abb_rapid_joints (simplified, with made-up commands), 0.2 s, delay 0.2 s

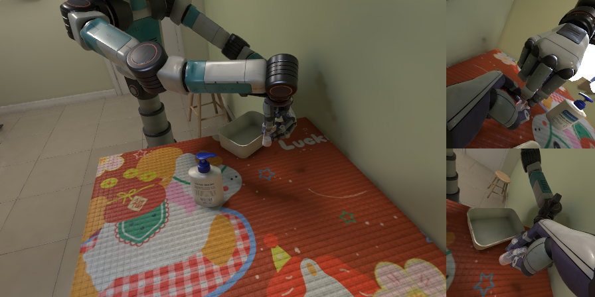R joints 79 16 -64 39 99 -93 -88, 630 -97 906, -1 -3 -100, -33 94 -3, 13, tips 16 33 121, 23 60 122, 6 62 123, -8 30 73, -17 31 64. L joints 58 16 -60 56 116 -40 5, 633 -94 872, -34 -86 -39, -94 34 6, 21, tips 15 -29 122, 24 -64 122, 7 -65 122, -8 -29 64, -17 -31 56. Torso joints 379. Camera 834 -674 1319, -42 64 -64, 86 51 -6
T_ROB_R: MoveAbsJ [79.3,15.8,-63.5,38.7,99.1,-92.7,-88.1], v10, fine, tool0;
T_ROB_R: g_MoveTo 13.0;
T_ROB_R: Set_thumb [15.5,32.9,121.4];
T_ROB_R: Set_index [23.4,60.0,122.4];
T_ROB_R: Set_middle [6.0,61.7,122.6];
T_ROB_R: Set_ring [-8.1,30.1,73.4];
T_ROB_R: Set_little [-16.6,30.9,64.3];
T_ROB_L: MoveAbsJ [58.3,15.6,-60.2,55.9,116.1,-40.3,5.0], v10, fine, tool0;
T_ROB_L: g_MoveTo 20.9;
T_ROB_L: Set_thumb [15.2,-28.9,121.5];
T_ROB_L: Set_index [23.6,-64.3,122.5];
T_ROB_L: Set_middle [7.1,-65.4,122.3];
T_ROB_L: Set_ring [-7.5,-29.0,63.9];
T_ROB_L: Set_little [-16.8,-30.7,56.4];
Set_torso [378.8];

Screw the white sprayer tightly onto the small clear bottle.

T_ROB_R: MoveAbsJ [72.8,30.5,-63.7,69.5,90.2,-69.6,-42.1], v800, fine, tool0;
T_ROB_R: g_MoveTo 0.5;
T_ROB_R: Set_thumb [16.5,46.5,116.3];
T_ROB_R: Set_index [22.5,53.6,120.5];
T_ROB_R: Set_middle [6.0,52.7,118.6];
T_ROB_R: Set_ring [-8.1,28.6,67.1];
T_ROB_R: Set_little [-15.6,31.1,58.8];
T_ROB_L: MoveAbsJ [58.3,15.6,-60.3,56.1,116.1,-40.3,5.2], v10, fine, tool0;
T_ROB_L: g_MoveTo 5.9;
T_ROB_L: Set_thumb [18.8,-55.3,110.4];
T_ROB_L: Set_index [21.5,-49.7,118.5];
T_ROB_L: Set_middle [5.4,-52.5,117.2];
T_ROB_L: Set_ring [-7.9,-28.9,63.1];
T_ROB_L: Set_little [-16.1,-30.7,57.2];
